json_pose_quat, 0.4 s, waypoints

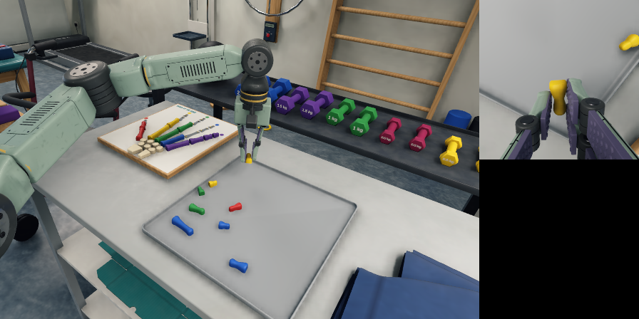R 784 -113 81, -1 0 -100, -53 85 0, 14. Base. Camera 212 -480 511, 68 47 -55, 59 -80 5
{"arm": {"position": [0.784, -0.113, 0.081], "rotation": [0.003, 0.277, -0.961, 0.000], "gripper": 0.014}, "base": [0.000, 0.000, 0.000]}

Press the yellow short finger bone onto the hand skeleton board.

{"arm": {"position": [0.807, -0.106, 0.075], "rotation": [0.001, 0.082, -0.997, -0.001], "gripper": 0.000}}
